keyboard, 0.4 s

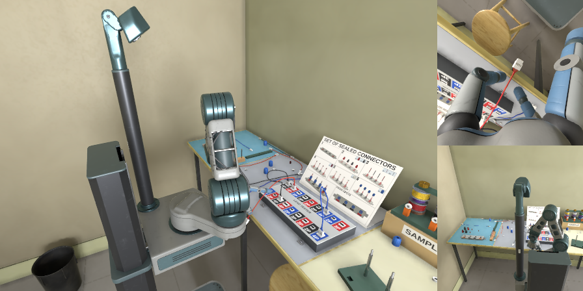R 91 687 856, 38 92 11, -29 1 96, 29, tips 0 -24 158, 124 0 138, 0 24 158, -124 0 138. Base. Camera 731, -2 40 92, 100 5 0

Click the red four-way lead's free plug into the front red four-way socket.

> f4 k1 x1
